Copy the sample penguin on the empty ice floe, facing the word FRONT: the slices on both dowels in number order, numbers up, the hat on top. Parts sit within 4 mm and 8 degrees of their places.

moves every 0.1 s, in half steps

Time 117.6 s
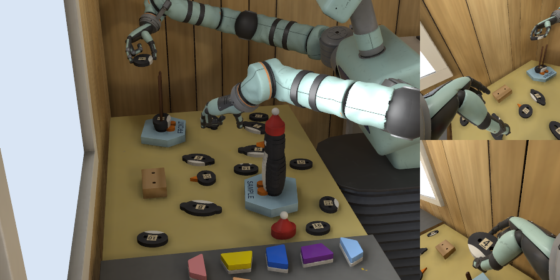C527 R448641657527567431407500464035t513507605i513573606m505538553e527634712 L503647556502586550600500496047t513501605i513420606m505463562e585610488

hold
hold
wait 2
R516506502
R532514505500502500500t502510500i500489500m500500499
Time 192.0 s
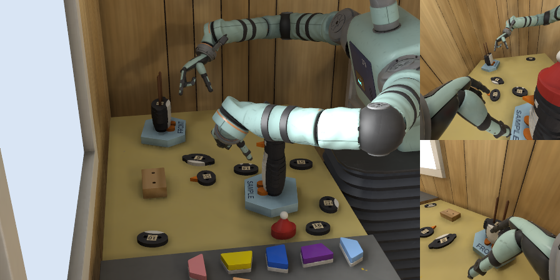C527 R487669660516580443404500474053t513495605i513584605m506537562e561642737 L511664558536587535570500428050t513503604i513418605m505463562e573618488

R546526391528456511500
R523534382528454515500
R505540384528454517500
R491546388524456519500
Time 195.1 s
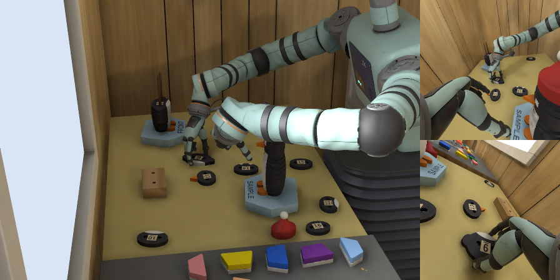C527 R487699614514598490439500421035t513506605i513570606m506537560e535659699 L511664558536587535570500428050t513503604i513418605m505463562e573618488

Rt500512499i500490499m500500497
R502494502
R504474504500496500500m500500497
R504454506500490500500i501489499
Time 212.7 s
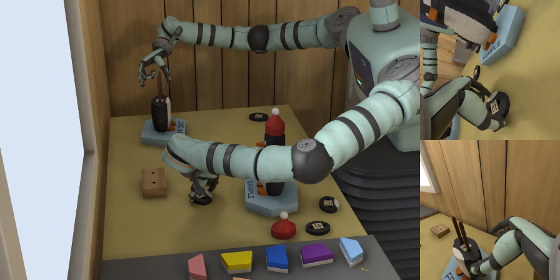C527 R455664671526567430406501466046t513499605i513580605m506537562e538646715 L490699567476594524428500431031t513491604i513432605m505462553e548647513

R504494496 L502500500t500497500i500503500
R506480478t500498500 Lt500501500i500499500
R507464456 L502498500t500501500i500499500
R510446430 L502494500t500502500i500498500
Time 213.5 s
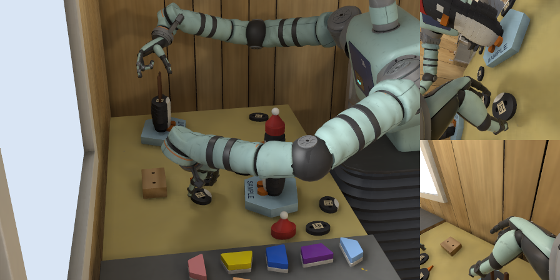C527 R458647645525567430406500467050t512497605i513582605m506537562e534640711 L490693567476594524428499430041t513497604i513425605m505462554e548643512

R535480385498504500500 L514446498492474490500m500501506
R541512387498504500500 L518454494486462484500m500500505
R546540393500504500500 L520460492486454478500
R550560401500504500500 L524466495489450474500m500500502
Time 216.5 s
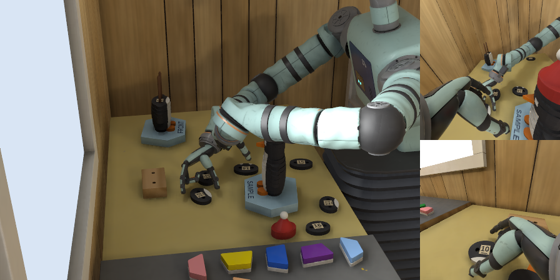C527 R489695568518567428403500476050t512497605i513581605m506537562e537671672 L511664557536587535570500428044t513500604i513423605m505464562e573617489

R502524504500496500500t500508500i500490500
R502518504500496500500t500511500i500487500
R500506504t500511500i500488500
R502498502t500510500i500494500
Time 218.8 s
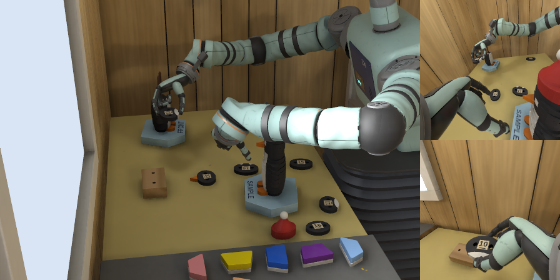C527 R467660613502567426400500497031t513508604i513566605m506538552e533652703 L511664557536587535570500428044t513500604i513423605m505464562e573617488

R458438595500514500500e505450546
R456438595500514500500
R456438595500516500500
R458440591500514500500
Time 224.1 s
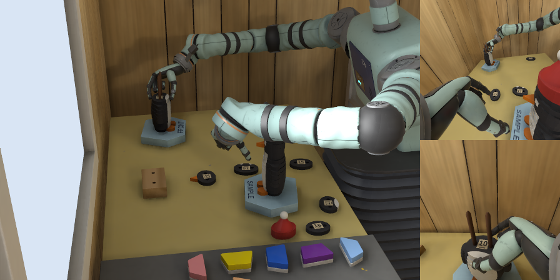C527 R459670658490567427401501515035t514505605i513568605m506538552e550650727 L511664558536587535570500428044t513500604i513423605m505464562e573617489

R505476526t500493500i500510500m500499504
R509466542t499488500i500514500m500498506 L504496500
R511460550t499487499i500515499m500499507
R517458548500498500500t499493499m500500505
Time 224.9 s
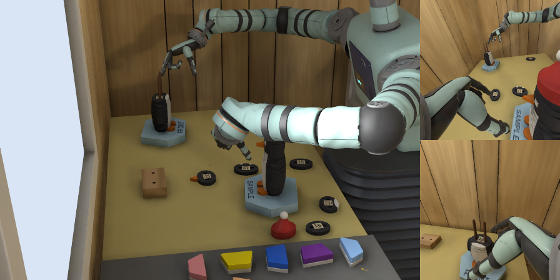C527 R475655665500571430400500501057t513492604i513587604m506536562e559638737 L511664558536587535570500428044t513500604i513423605m505464562e573617488

R607452444510466500500
R607456440512464502500
R606464434514462502500
R606472428514460502500
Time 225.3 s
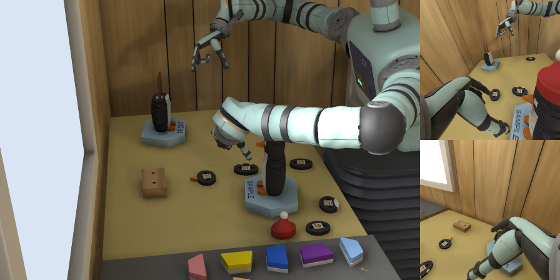C527 R499647652516578439403500475057t512492604i513587604m506536562e562629740 L511664558536587535570500428044t513500604i513423605m505464562e573617488

R604482422512456502500
R600492418514454504500
R594502412514452506500
R590512406514448508500
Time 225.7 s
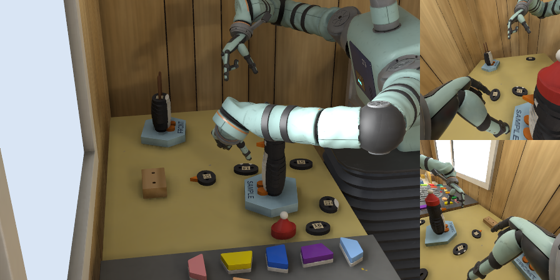C527 R520647634531585456418500443057t512492604i513587604m506536562e554630734 L511664558536587535570500428044t513500604i513423605m505464562e573617489

R586522402512448510500
R580530400512448512500
R578536398510450514500e422540394
R574540398508452514500e433542384
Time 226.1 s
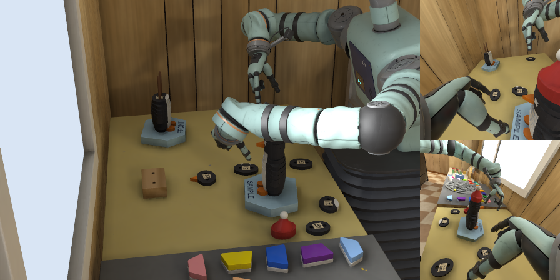C527 R536655612535591477444500417057t512492604i513587604m506536562e536636716 L511664557536587535570500428044t513500604i513423605m505464562e573617489

R570544398508456514500e445542377
R568548398506458514500e457540373
R564552397504460514500e473542373
R560556397502462514500e487544374
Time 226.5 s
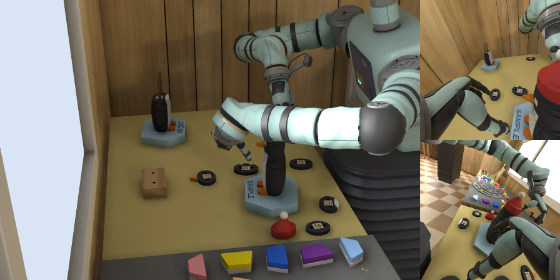C527 R549666590531595492473501404057t512492604i513587604m506536562e526644689 L511664557536587535570500428044t513500604i513423605m505464562e573617489

R558558399500464514500e501544378
R556560399500466512500e513546382
R552562399500468512500e527544387
R550566403498470514500
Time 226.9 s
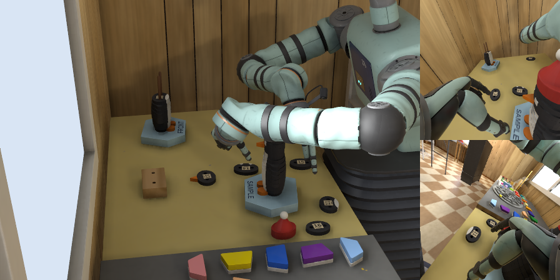C527 R560681568524597501498501400057t512492604i513587604m506536562e528653663 L511664557536587535570500428044t513500604i513423605m505464562e573617488

R548566413496472512500
R542564427496476510500
R527550453498484508500
R514532478
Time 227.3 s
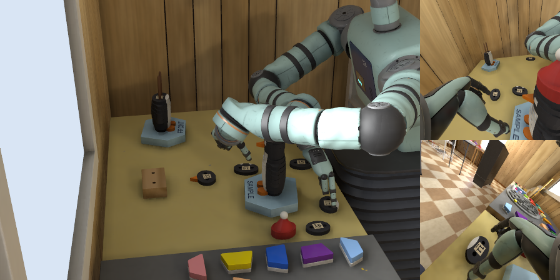C527 R566693555518598504514501401057t512492604i513587604m506536562e535659647 L511664557536587535570500428044t513500604i513423605m505464562e573617489

R508514492498498502500
hold
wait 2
R502498502
R502498502
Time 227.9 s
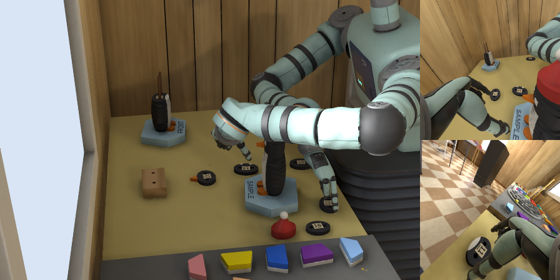C527 R567695554518598503514500401057t512492604i513587604m506536562e536661646 L511664557536587535570500428044t513500604i513423605m505464562e573617489

hold
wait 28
R502502504498516500500
R504508506498530500500
R504512506500524502500
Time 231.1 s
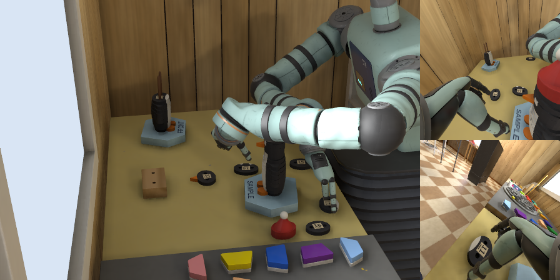C527 R567696554518598500503500400057t512492604i513587604m506536562e537662647 L511664557536587535570500428044t513500604i513423605m505464562e573617489

R502514506500514502500
R502512504500506500500
R502506502
R502502500
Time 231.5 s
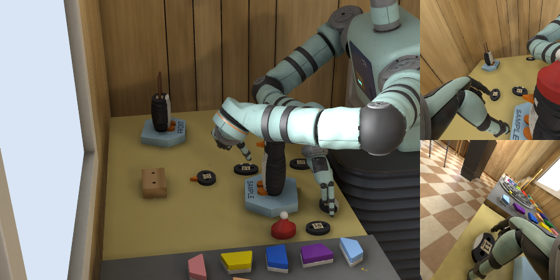C527 R567699555518598499496500400057t512492604i513587604m506536562e538664648 L511664557536587535570500428044t513500604i513423605m505464562e573617489

hold
hold
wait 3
R500496504
hold
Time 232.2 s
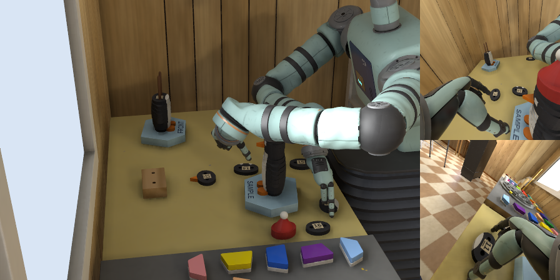C527 R567699555518598499496500400057t512492604i513587604m506536562e538664648 L511664557536587535570500428044t513500604i513423605m505464562e573617489

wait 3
Rt500507501i500492501
Rt500513501i500486501
Rt500513500i500486500
Rt500509500i500496500
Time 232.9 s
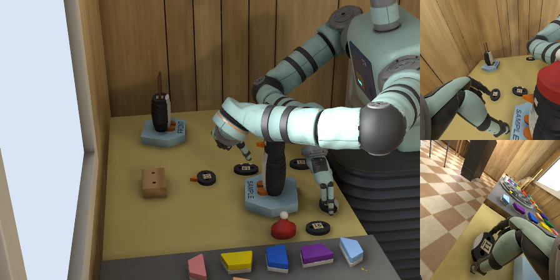C527 R567699555518598499496500400041t513502605i513574605m506536562e538664648 L511664557536587535570500428044t513500604i513423605m505464562e573617489

Rt500499500
Rt500502500i500495500
Rt500506500i500489500m500500498
Rt500510500i500488500m500500497
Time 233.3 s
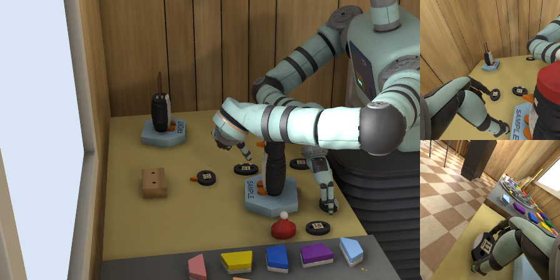C527 R567699555518598499496500400040t513502604i513573605m506536562e538664648 L511664557536587535570500428044t513500604i513423605m505464562e573617489

hold
Rt501513500i501489500m500500497
Rm500500497
hold
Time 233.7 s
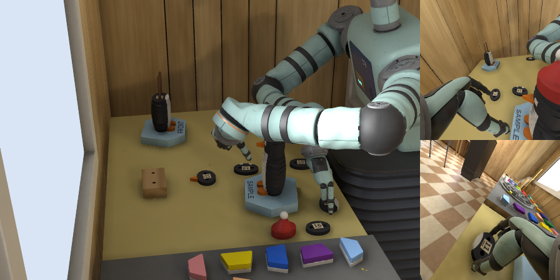C527 R567699555518598499496500400039t513503604i513573605m506536557e538664648 L511664557536587535570500428044t513500604i513423605m505464562e573617489

Rm500500497
hold
R502496502
R502486504t500512500i501488499m500501498
R500464504
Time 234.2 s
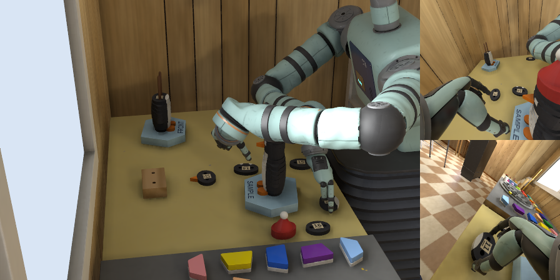C527 R567697555517598499496500400039t513503605i513573605m506537554e537664648 L511664557536587535570500428044t513500604i513423605m505464562e573617489

R494444514
R485430534500498500500
R471432557500496500500
R456456583500494500500e468482579
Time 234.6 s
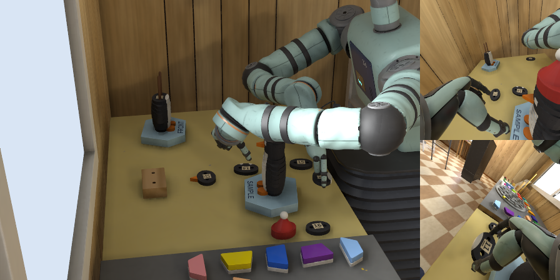C527 R562684564517599499498499400039t513503605i513572605m506537553e531656654 L511664557536587535570500428044t513500604i513423605m505464562e573617489

R446478601500494498500e478498602
R442492607502494498500e485500612
R442498607502494500500e495496614
R442498607502492500500e505494614
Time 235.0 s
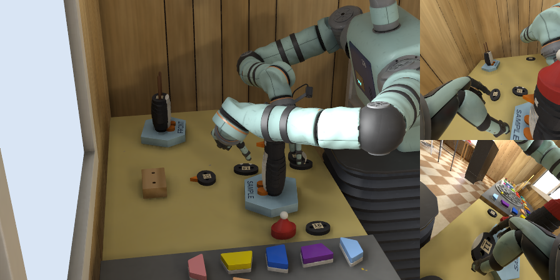C527 R549682587517599499502499400039t513503605i513572605m506537553e528656678 L511664557536587535570500428044t513500604i513423605m505464562e573617488

R442498609502492500500
R442500609502492500500
R442500607502494498500
R442498607502494498500
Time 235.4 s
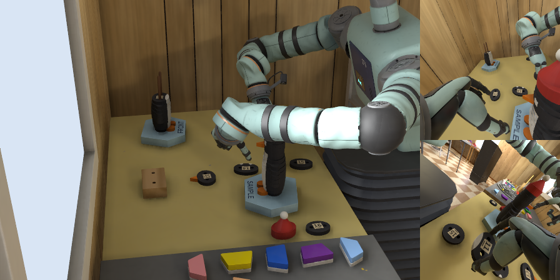C527 R537682611518598501508499400039t513503605i513572605m506537553e533653702 L511664557536587535570500428044t513500604i513423605m505464562e573617488

R442500609502494500500e538486585
R442504607502494500500
R446516601502492500500
R454540585
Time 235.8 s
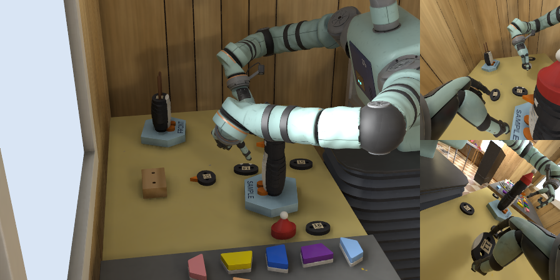C527 R525685633517599502512500401039t513503605i513572605m506537553e542650719 L511664557536587535570500428044t513500604i513423605m505464562e573617488

R467558561500496500500
R483562536
R494552516
R500534504502500500500
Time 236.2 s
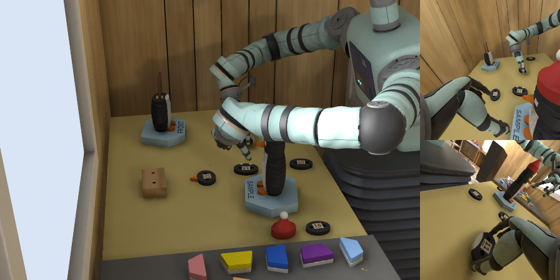C527 R521698640518598502514499401039t513503605i513572605m506537553e548655722 L511664558536587535570500428044t513500604i513423605m505464562e573617488

R502516502
R502504500
hold
hold
Rt501510500i500491500
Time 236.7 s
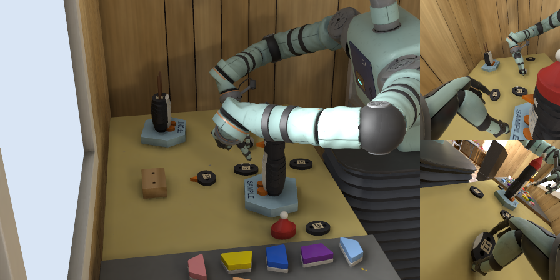C527 R521699640518598502514500401039t513503604i513572605m506537553e548656722 L511664557536587535570500428044t513500604i513423605m505464562e573617489

R502500500t500504500i500497500
Rt500499500i500501500
R502498502t500499500i500501500
R502494502t500498500i500501500
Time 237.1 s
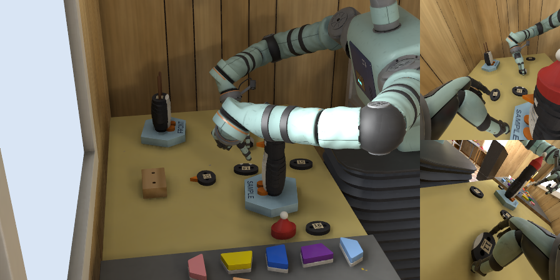C527 R521699640518598503514500401042t513501604i513574605m506537553e548656722 L511664557536587535570500428044t513500604i513423605m505464562e573617489

R502488502t500497500i500502500
R502468500t500495500i500506500m500500501
R502452500500502500500t500493500i500509500m500499505
R502452502500510496500t500496500m500499506
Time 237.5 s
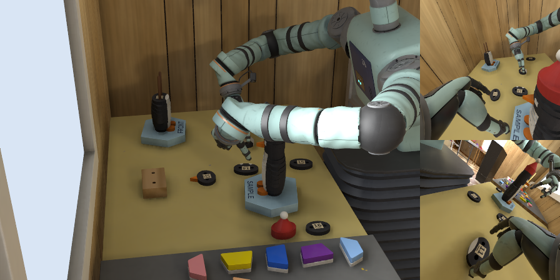C527 R521692640518598502512500401052t513495604i513582605m506536556e547653722 L511664557536587535570500428044t513500604i513423605m505464562e573617489

R500460502500518490500t500499500m500499506
R498474502500530482500m500500504
R498490502501542476500m500501503
R498498504497550474500
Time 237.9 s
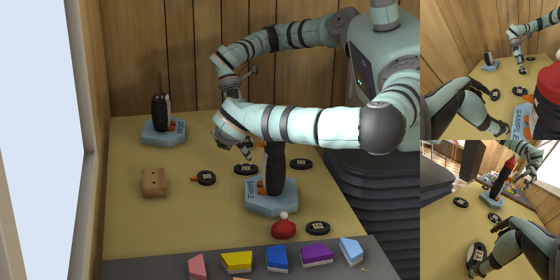C527 R521688640532595496486500401052t512495604i513584605m506537561e548649725 L511664557536587535570500428044t513500604i513423605m505464562e573617489

R498502506495552472500
R500504506491552472500
R502504506489552474500
R502504506487552476500
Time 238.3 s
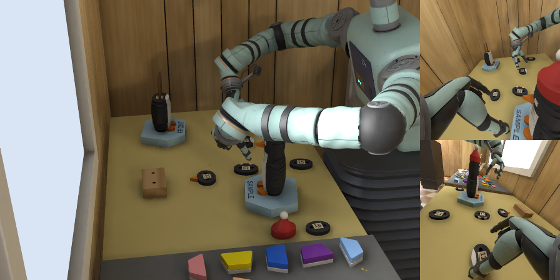C527 R521689640545585473448500414053t512495604i513584605m506537562e554649731 L511664558536587535570500428044t513500604i513423605m505464562e573617488

R502504506484552478500
R502506508480554480500
R502506508480552482500
R504512506482544484500
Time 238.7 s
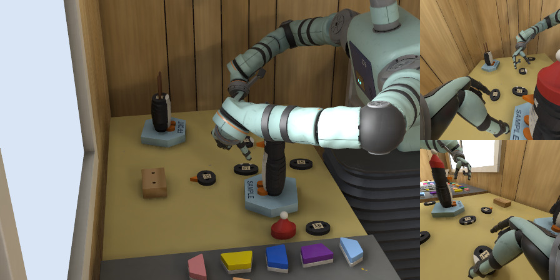C527 R521690641541573445419500441053t512495604i513584605m506537562e564650737 L511664558536587535570500428044t513500604i513423605m505464562e573617489

R504520502484534488500e534524511
R504526502488522494500
R504524500494510498500
R502514500500504500500
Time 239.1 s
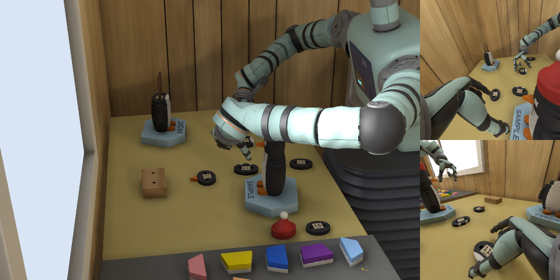C527 R521695640536567434412500453053t512495604i513584605m506537562e570654738 L511664558536587535570500428044t513500604i513423605m505464562e573617489

hold
R502498500
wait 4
R502496498
hold
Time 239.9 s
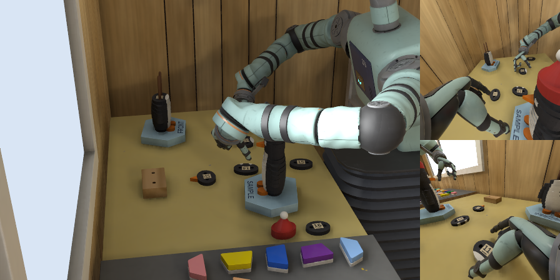C527 R521696640535567435412500453053t512495604i513584605m506537562e570654738 L511664558536587535570500428044t513500604i513423605m505464562e573617489

hold
R500498500
hold
R502498500t500503500i500496500
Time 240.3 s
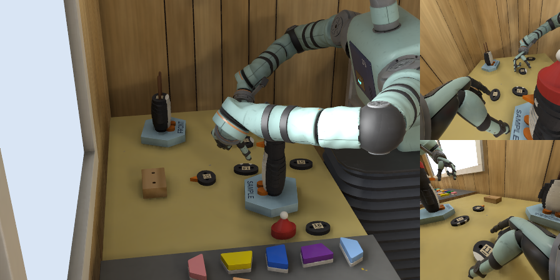C527 R521696640535567435412500453052t512495604i513584605m506537562e570654738 L511664558536587535570500428044t513500604i513423605m505464562e573617489

R502508502t500509500i500491500
R502518504498498500500t500512500i500487500
R502516502t500511500i500488500
R502508502t500511500i500489500
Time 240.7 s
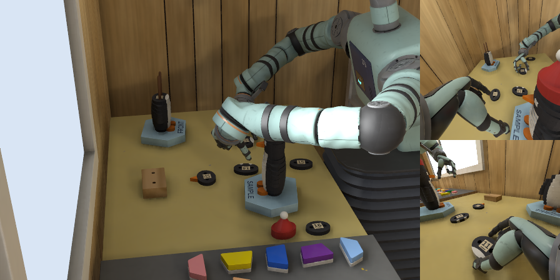C527 R521699641536566434412500452033t513507605i513569605m506537562e570657738 L511664558536587535570500428044t513500604i513423605m505464562e573617489

Rt500504500i500495500
Rt500503500i500496500
Rt499500500
Rt500504499i501493499m500500498
Rt500509499i501489498m500500497
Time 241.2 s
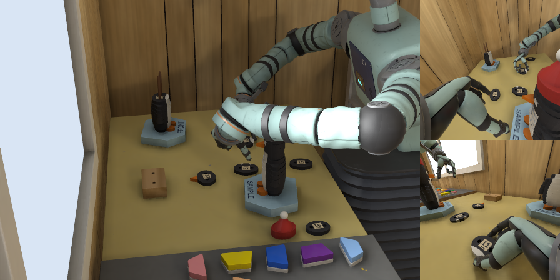C527 R521699641536566434412500452029t513509604i513566605m506537561e571657738 L511664558536587535570500428044t513500604i513423605m505464562e573617489

hold
Rt500512499i501489499m500500497
hold
Rm500500497
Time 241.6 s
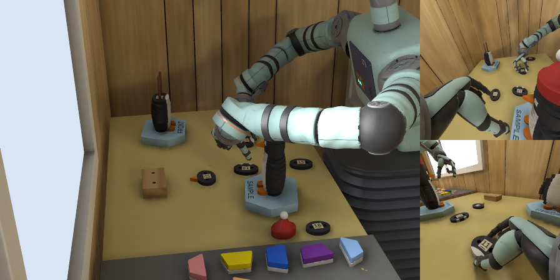C527 R521699641536566434412500452028t514510604i514565605m506537558e571657738 L511664558536587535570500428044t513500604i513423605m505464562e573617489

R502494500
R498472500
R492446500i500489498m500500498
R476422503
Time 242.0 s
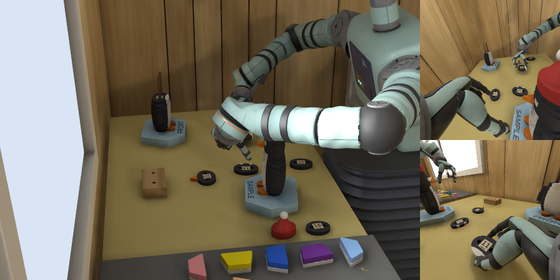C527 R519692641536567434412500452028t513510604i513565605m506537555e569653738 L511664558536587535570500428044t513500604i513423605m505464562e573617489

R456406509500502500500
R438400513500504500500m500501498
R428402512500504500500
R418408514500504500500
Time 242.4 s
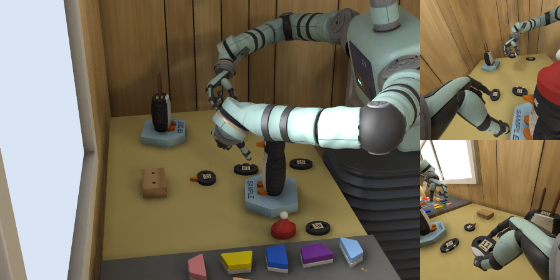C527 R504671644534567434411501455029t513510604i512565605m506538553e562643738 L511664558536587535570500428044t513500604i513423605m505464562e573617489

R414412516500506500500
R410418518500506502500
R406424518500506502500
R402430518500506500500
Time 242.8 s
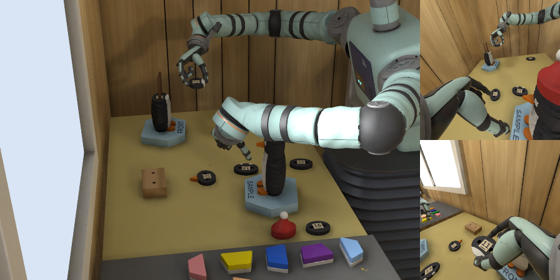C527 R483654648532567433409501458029t513510604i512565605m506538553e551638732 L511664558536587535570500428044t513500604i513423605m505464562e573617488

R398438520500506502500
R392450520500508502500
R390462520500508502500
R402476520502508502500
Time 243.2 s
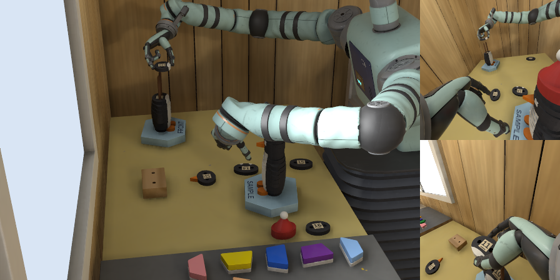C527 R459644653529566431408500461029t513510604i512565605m506538553e537634718 L511664558536587535570500428044t513500604i513423605m505464562e573617488

R420488516502508502500
R454500511
R482508508
R496506506
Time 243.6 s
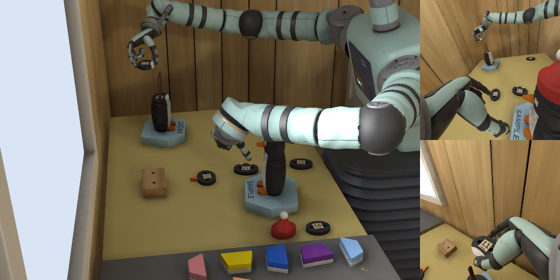C527 R450644656527567431407500464029t513510604i512565605m506538553e530631707 L511664557536587535570500428044t513500604i513423605m505464562e574617488

R502502504
hold
R504498500500502500500
hold
